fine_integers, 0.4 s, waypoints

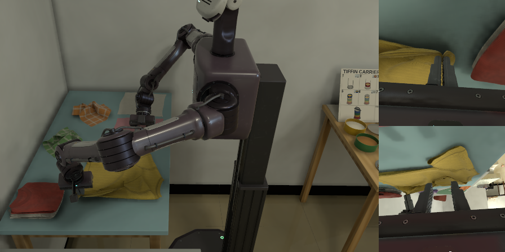R 352 -178 932, 5 79 -62, -100 7 0, 30. L 550 103 910, 4 -37 -93, 99 11 0, 2. Base. Camera 205 1037 1868, -4 -82 -57, -100 2 4
35151,-17835,93238,-16153,17239,7868,3034,55016,10265,91017,18877,21171,-3640,236,0,0,0

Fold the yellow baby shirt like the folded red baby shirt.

35187,-17863,93188,-16154,17245,7868,3034,55466,8254,92017,20618,21999,-1623,87,27,-3,0
